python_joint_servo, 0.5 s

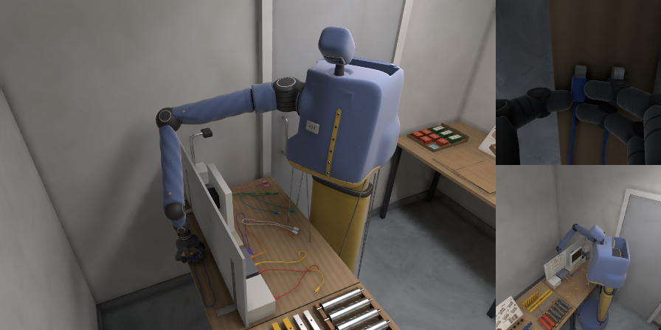R joints 80 50 -123 95 -55 -6 -13, 629 -414 5, -12 -1 -99, -83 55 10, 7, tips 0 -17 158, 15 16 158, -15 8 160. Torso joints 927. Base. Camera 1395 586 1389, -64 -52 -56, -62 79 -3
arm.servo_j([1.389, 0.869, -2.148, 1.654, -0.956, -0.098, -0.222])
arm.gripper.move(0.007)
arm.move_thumb(0.000, -0.017, 0.158)
arm.move_index(0.015, 0.016, 0.158)
arm.move_middle(-0.015, 0.008, 0.160)
torso.move(0.927)
base.move(0.000, 0.000, 0.000)

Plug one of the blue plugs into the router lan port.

arm.servo_j([1.513, 0.923, -2.123, 1.772, -1.068, -0.073, -0.165])
arm.gripper.move(0.000)
arm.move_thumb(0.000, -0.004, 0.150)
arm.move_index(0.015, 0.005, 0.154)
arm.move_middle(-0.015, -0.004, 0.154)
torso.move(0.926)
